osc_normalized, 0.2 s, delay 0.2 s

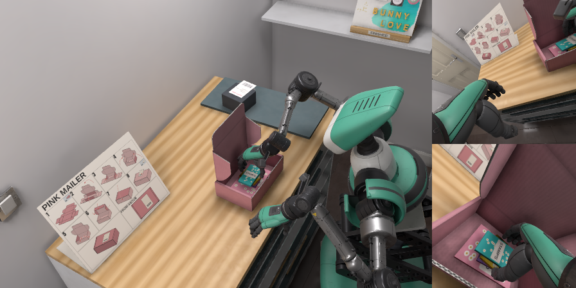R 545 32 914, 1 -1 -100, 94 -35 1, 69, tips 15 5 124, 21 89 125, 4 89 125, -12 89 122, -26 87 110. L 443 366 1017, 0 0 -100, -100 8 0, 77, tips 15 -1 125, 21 -93 126, 4 -93 125, -12 -93 121, -28 -95 107. Base. Camera 378 1180 2173, 18 -70 -69, -98 -17 -8

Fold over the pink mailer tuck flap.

[-0.179, -0.017, 0.130, 0.000, 0.000, 0.000, -0.41, 0.000, 0.000, 0.000, 0.000, 0.000, 0.000, 0.000, 0.000, 0.000, 0.000, 0.000, 0.000, 0.000, 0.000, 0.000, 0.000, 0.000, 0.000, 0.000, 0.000, 0.000, -0.61, 0.000, 0.000, 0.000, 0.000, 0.000, 0.000, 0.000, 0.000, 0.000, 0.000, 0.000, 0.000, 0.000, 0.000, 0.000, 0.000, 0.000, 0.000]
